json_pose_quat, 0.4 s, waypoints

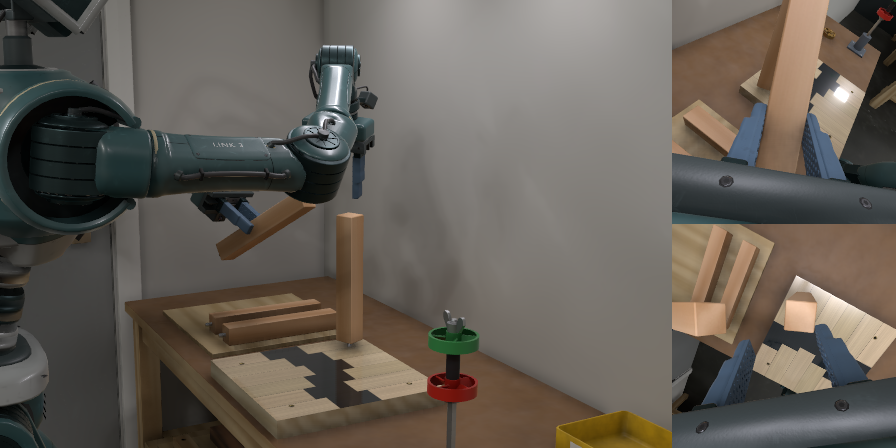R 533 38 309, 10 19 -98, 64 -76 -8, 58. L 452 218 218, 34 -82 -46, -89 -44 13, 34. Base. Camera -153 -1319 549, 44 88 -20, 89 -45 0
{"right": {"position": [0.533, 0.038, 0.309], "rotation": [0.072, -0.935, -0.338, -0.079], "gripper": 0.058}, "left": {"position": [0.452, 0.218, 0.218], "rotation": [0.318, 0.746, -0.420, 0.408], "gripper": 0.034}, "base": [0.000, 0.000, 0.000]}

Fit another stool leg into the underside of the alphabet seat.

{"right": {"position": [0.504, 0.036, 0.341], "rotation": [0.138, -0.874, -0.446, -0.137]}, "left": {"position": [0.448, 0.196, 0.227], "rotation": [0.360, 0.693, -0.465, 0.417], "gripper": 0.000}}
